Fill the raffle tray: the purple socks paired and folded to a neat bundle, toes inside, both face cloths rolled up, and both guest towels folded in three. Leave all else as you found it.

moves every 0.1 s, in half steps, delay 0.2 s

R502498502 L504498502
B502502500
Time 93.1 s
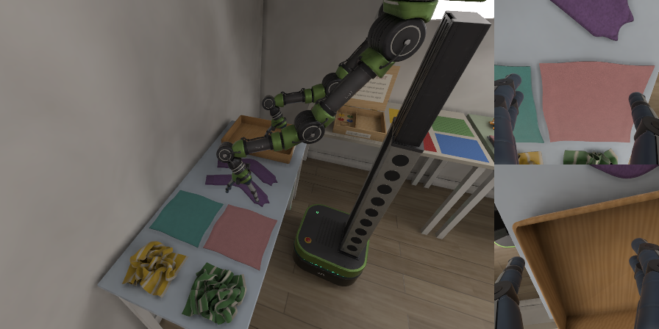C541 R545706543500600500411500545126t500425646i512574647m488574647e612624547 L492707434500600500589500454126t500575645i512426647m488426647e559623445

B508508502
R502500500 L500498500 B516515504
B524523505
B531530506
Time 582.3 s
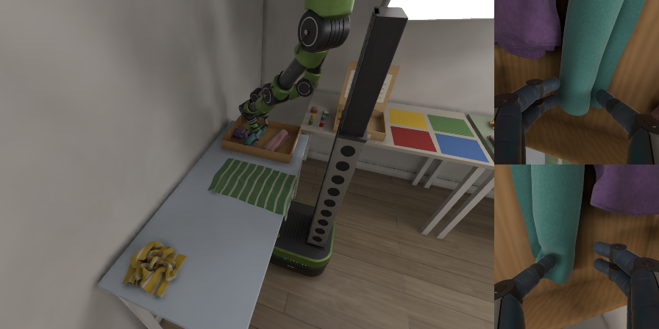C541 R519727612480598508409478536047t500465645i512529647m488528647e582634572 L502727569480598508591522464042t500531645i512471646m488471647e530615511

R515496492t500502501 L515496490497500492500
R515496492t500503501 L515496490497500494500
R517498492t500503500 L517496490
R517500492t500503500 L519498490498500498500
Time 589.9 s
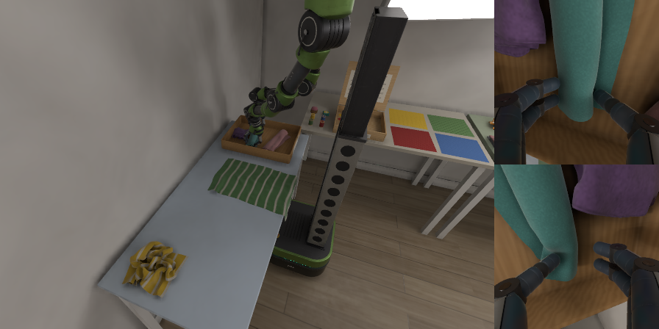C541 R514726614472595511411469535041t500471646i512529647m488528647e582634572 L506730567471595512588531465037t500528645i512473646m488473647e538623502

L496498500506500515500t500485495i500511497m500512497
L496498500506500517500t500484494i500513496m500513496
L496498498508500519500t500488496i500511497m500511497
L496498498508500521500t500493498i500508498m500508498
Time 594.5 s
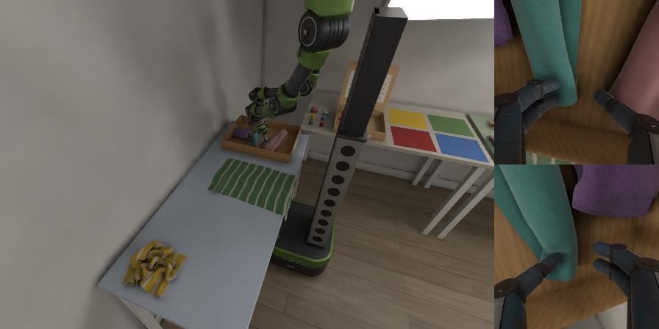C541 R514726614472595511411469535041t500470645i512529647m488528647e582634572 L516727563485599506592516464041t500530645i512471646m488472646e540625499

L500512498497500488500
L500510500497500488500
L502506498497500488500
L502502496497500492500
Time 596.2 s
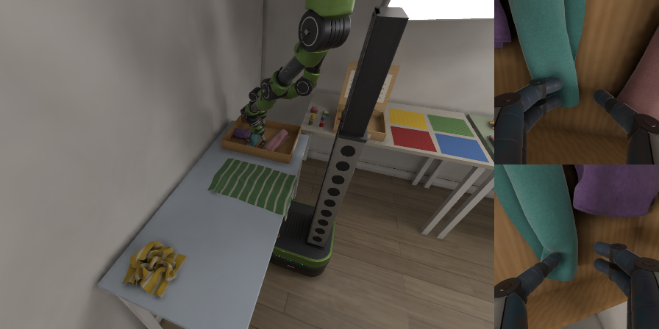C541 R514726614471595511411469535041t500471646i512529647m488528647e582634572 L513730565491599505593510464038t500530645i512474646m488474646e530613513

L484502500503500506500i500493501m500494501e494496503
Rt500499500 L484502500505500506500i500493501e494496501
L486502500504500504500m500495501e494496501
hold
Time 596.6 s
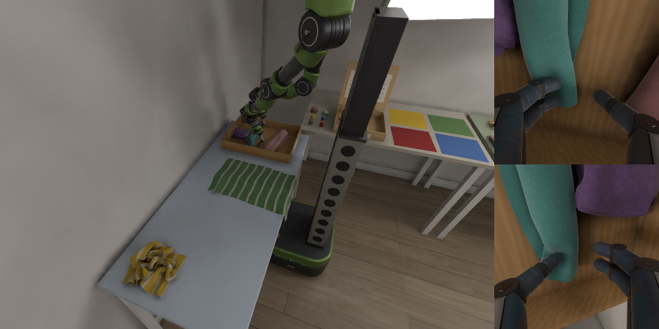C541 R514726614471595511411469535040t500471645i512529647m488528647e582634572 L510730566487599507592514464041t500530645i512472647m488471647e530613513

hold
Rt500498501 Li500496501
L499500494500500500500m500498501
Rt500499500 Li500497501
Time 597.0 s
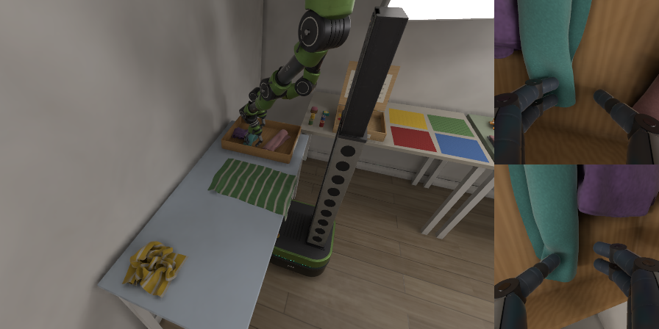C541 R514726614471595511411469535041t500471645i512529647m488528647e582634572 L508730567486599509592516464042t500530645i512470647m488470647e529613513

Rt500499500 Lm500499501
hold
Li500498500
R500496498t500499500 L501498494m500499501
R500492498 L501492494500500500500
R500486498 L501484494500500502500m500499501
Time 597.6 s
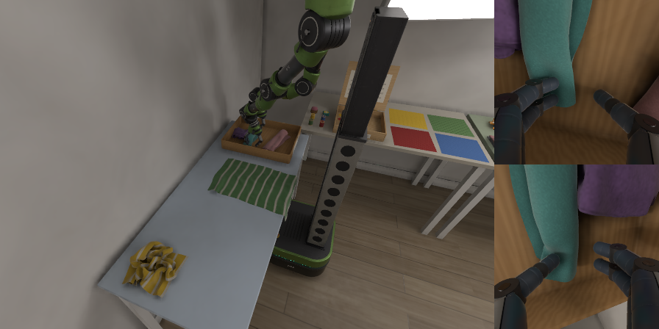C541 R514726614471595511411469535041t500470646i512529647m488528647e582634572 L508730567486599509592516464042t500530645i512470647m488470647e530614512

R502480498 L501476494
R502474498 L501468494498498504500i500499501m500501500
R502472498t500501500 L502466496498500504500
R500472498 L504466496498500504500i500502500
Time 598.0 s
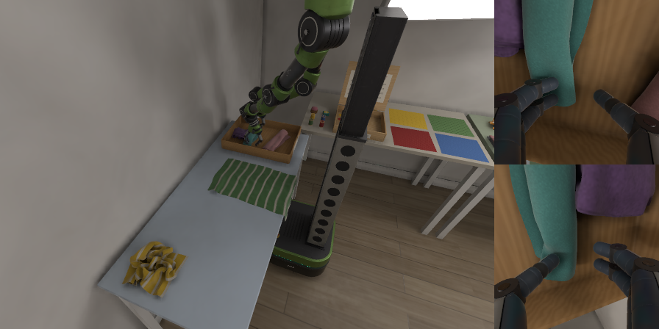C541 R514724614471595511411469535042t500470646i512529647m488528647e583635571 L508728566485598509592517464043t500530645i512469647m488470648e534621505

R502474498 L504466498498500504500i500503499m500501499
R500478498 L502468498500500504500
R502482498 L502474498500500504500
R500486498
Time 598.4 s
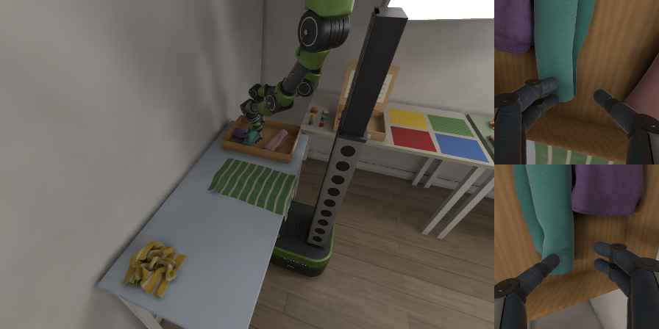C541 R514719614471595511411469535041t500470646i512529647m488528647e585635570 L508722566482598508591519464041t500530645i512471647m488471647e537624500

L502492498
hold
hold
hold
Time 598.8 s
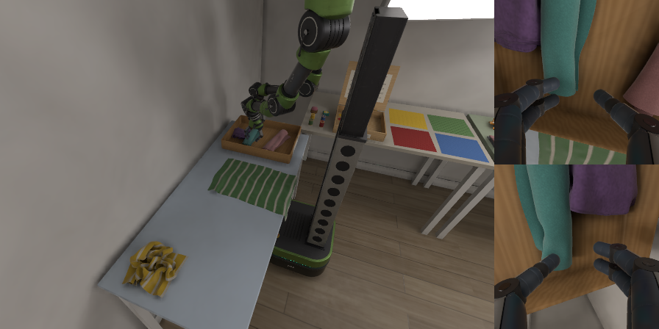C541 R514718614471595511411469535041t500470646i512529647m488528647e585635570 L508720566481598508591520464041t500530645i512471646m488471647e538625498

R511494493500502500500t500494500i500505500m500506500 L507494495t500506500i500494500m500494500
R523490487500504498500t500486500i500513500m500514500 L513490492500502500500t500515500i500486500m500485500
R540486481 L523486489500504500500t500522500i500478500m500478500
R552484478500506496500t500492500 L528484485500506498500t500518500i500481500m500481500
R560486475500508496500 L532482484498506498500t500511500
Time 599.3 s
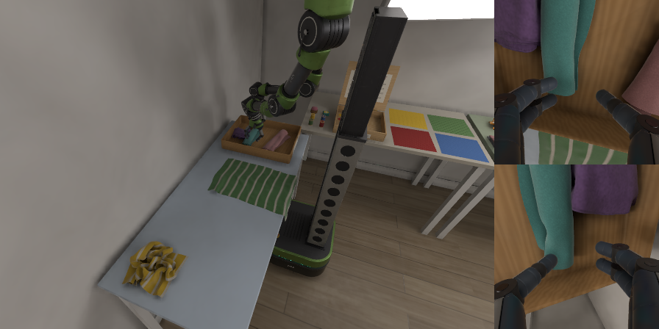C541 R516717613472595511412470536058t500462646i512536647m488537647e588635568 L509719566481598508591520463059t500539646i512463647m488462647e540626496

R561486473498508496500 L534484484498508498500
R561490473498508496500 L535486486500508498500
R559490473498506496500 L534490484500508498500
R560492475498506496500 L534492484500506498500
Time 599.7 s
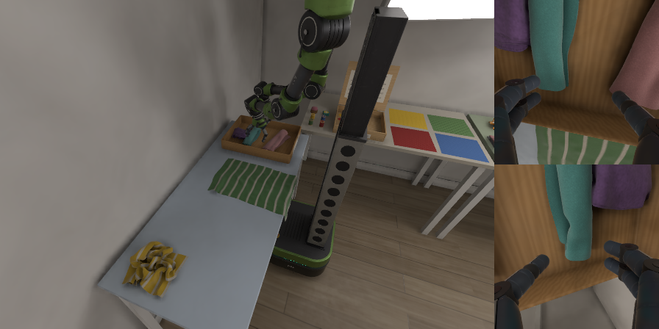C541 R526714609475596512413472540068t500457646i512541647m488542647e596636563 L515716564482598508589519460089t500554646i512448647m488447647e543629492

R560494475497508494500 L534494484498508498500
R561498473497508494500 L534496484498508498500
R561500473497508494500 L533498486498508496500
R561502473497508494500 L532502484497508494500
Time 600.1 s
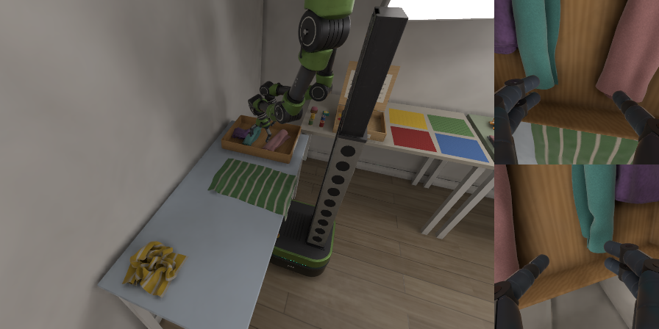C541 R536713605478597511414475544068t500457646i512541647m488542647e604636558 L520715561484598508588518456089t500554646i512447647m488447647e546631488

R560504475497508492500 L533502486497508494500
R559510473497508492500 L533506486497508494500
R559512473497508492500 L535508486497508494500
R559516473495508493500 L534512484497508492500
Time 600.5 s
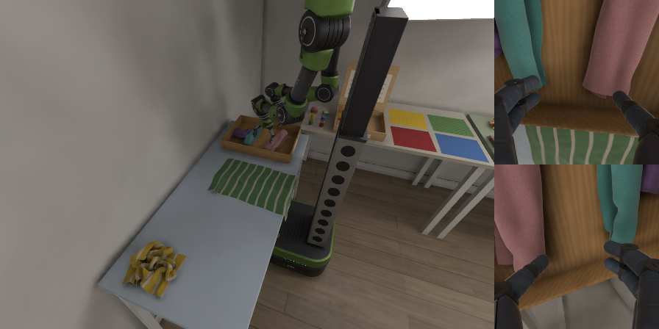C541 R546714601482598510415479548068t500457646i512541647m488542647e610636553 L526715559487599507586515451089t500554646i512447647m488447647e548631487

R559516473495510493500 L532512484497508492500
R550516478497508492500 L528512485497508494500
R538514482497506494500 L521510490498506496500
R523508489 L513506492
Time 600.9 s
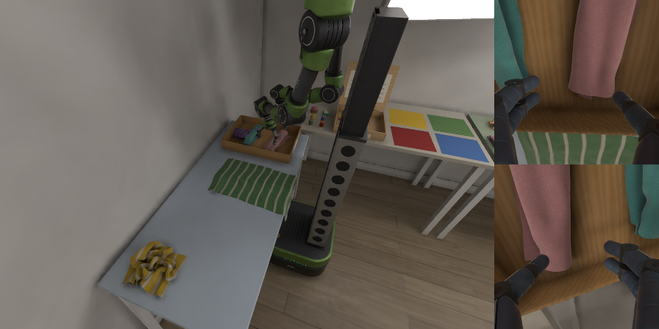C541 R556717596486599508417484553068t500457646i512541647m488542647e614635549 L531717557491599506584510447089t500554646i512447647m488447647e549632486

hold
hold
L502500498
hold
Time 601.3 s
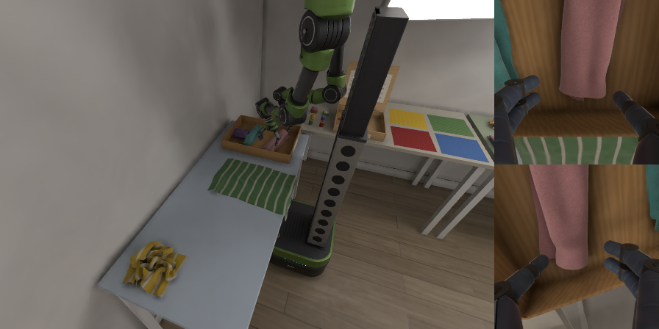C541 R560718595488599508418486555068t500457646i512541647m488542647e615634548 L534718556493600505583509445089t500554646i512447647m488447647e549632486

hold
R502506498500500498500 L502506498
R502512498 L502514498498500498500
R502522498497500494500 L504524498498500496500
R502530498495498493500 L504530498497498494500
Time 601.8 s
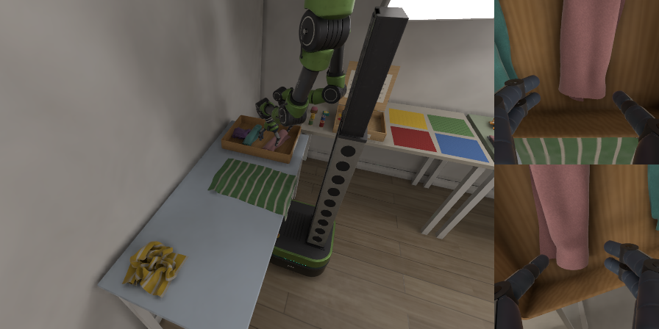C541 R560719595489599508418487555068t500457646i512541647m488542647e615634548 L534719556493600505583509445089t500554646i512447647m488447647e549632487

R500534498495498493500 L506536497497498494500
R500536498495498493500 L504538500497498494500
R500536496495498493500 L506538497495500494500
R500534496495498493500 L506536497495500494500
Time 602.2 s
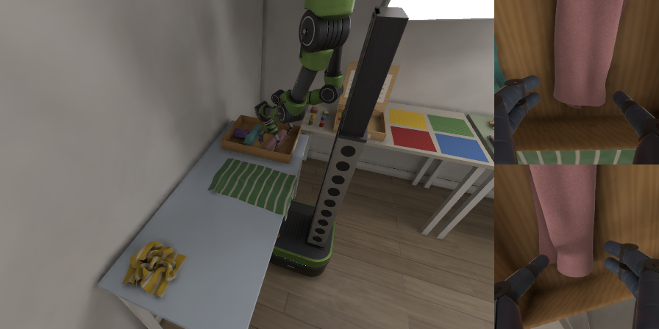C541 R560725595493600505417492555068t500457646i512541647m488542647e611635551 L534725556496600502584505446089t500554646i512447647m488447647e547630491

R502530496495500493500 L506530497497500494500
R502522498495500494500 L504524498
R502514498 L502514498500498496500
hold
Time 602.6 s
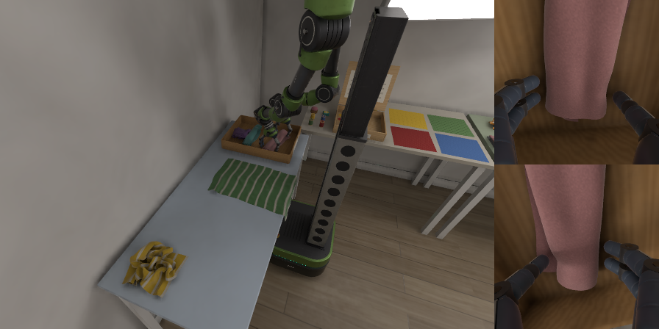C541 R560730594498600502416497554068t500457646i512541647m488542647e607636555 L535731556499600500584501446089t500554646i512447647m488447647e545627498

hold
L502498498500500500500
hold
hold
Rt500505500i500495500m500495500 Lt500496500i500505500m500505500
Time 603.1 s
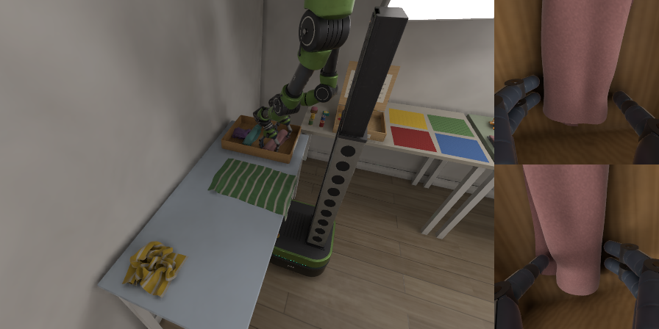C541 R560731594498600501416498554068t500457646i512541647m488542647e607636555 L535732556500600500584500446089t500554646i512447647m488447647e544626499

hold
Rt500505500i500495500m500495500 Lt500496500i500505500
Rt500505500i500495500m500495500 Lt500496500i500505500m500505500
Rt500505500i500495500m500495500 Lt500495500i500505500m500505500
Rt500505500i500495500m500495500 Li500505500m500505500
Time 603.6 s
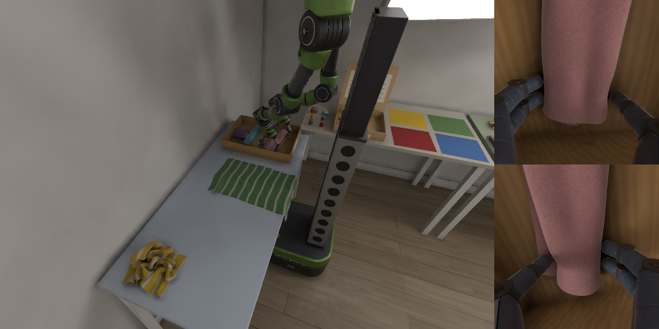C541 R560731594498600501416498554058t500462646i512537647m488537647e607636555 L535732556500600500584500446081t500550646i512452647m488452647e544626499

Rt500505500i500494500m500495500 Lt500495500i500505500m500505500
Rt500505500i500494500m500495500 Lt500495500i500505500m500505500
Rt500506500i500494500m500494500 Lt500495500i500505500m500505500
Rt500506500i500494500m500494500 Lt500495500i500505500m500505500
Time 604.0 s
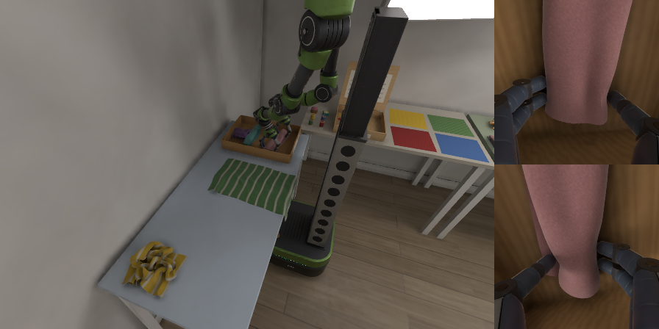C541 R560731594498600501416498554046t500468646i512530647m488532647e607636555 L535732556500600500584500446069t500544646i512458647m488458647e544626499

Rt500506500i500494500m500494500 Lt500495500i500505500m500505500
Rt500506500i500494500m500494500 Lt500495500i500505500m500505500
Rt500506499i500494499m500494499 Lt500495500i500505500m500505500
Rt500506499i500493499m500493499 Lt500495500i500505500m500505500
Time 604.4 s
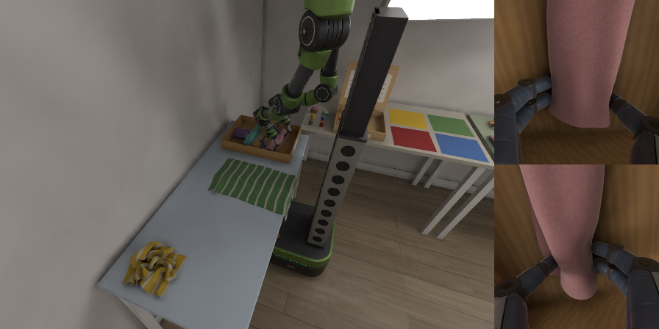C541 R560731594498600501416498554035t500473646i512524647m488526647e607636555 L535732556500600500584500446058t500538646i512464647m488463647e544626499

Rt500506500 Lt500495500i500505500m500505500
Rt500505500i500495500m500495500 Lt500495500i500505500m500505500
Rt500505500i500495500m500495500 Lt500495500i500505500m500505500
Rt500506500i500495500m500495500 Lt500494500i500505500m500505500
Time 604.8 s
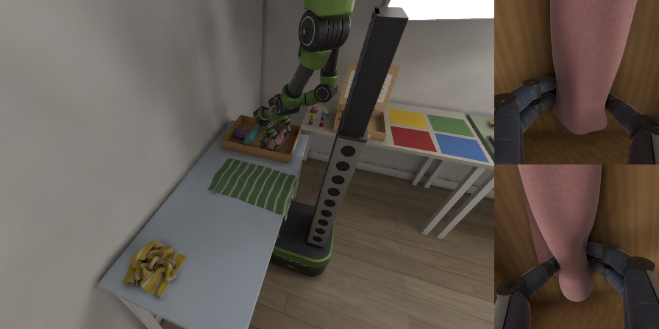C541 R560731594498600501416498554023t500480646i512518646m488520646e607636555 L535732556500600500584500446046t500533646i512469647m488469647e544626499

Ri500494500m500495500 Lt500494500i500505500m500506500
Rt500506500i500494500m500495500 Lt500494500i500505500m500506500
Rm500495500 Lt500494500i500506500m500506500
Rt500503499i500497499m500497500 Lt500494500i500506500m500506500
